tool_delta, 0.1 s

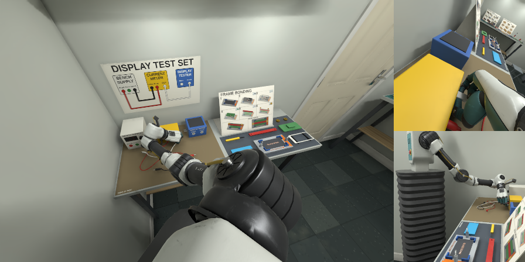R -139 683 570, -1 97 23, 97 -5 25, 3, tips 18 33 106, 18 59 108, 6 45 62, -10 43 55, -22 42 50. Base. Head -55 46. Camera 706, 0 72 69, 100 0 0

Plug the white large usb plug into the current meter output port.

R501500500500500500497t502512494i503488493m500500500r499500501l501499501 B500500500
